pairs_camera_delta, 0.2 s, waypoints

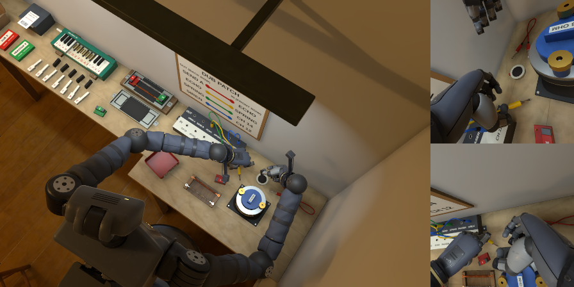R 198 106 1525, -78 -1 63, 62 -18 76, 13, tips 18 27 107, 18 66 108, 7 43 74, -10 40 66, -21 39 60. L 108 103 1643, -2 36 93, -99 14 -7, 13, tips 18 -27 106, 18 -67 108, 6 -43 74, -10 -40 66, -21 -39 60. Base. Camera 1647, 2 -37 -93

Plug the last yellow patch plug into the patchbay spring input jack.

R: position x=+0 y=+0 z=+0 rotation rx=+0.0 ry=+0.2 rz=-0.5 grip=+1 thumb thumb_x=+0 thumb_y=+0 thumb_z=+0 middle middle_x=+0 middle_y=+0 middle_z=+0 ring ring_x=+0 ring_y=+0 ring_z=-1 little little_x=+0 little_y=+0 little_z=+0 | L: position x=+0 y=+7 z=+19 rotation rx=+0.1 ry=-0.1 rz=-0.3 grip=-1 index index_x=+0 index_y=+0 index_z=+0 middle middle_x=+0 middle_y=+0 middle_z=+0 ring ring_x=+0 ring_y=+0 ring_z=+0 little little_x=+0 little_y=+0 little_z=+0
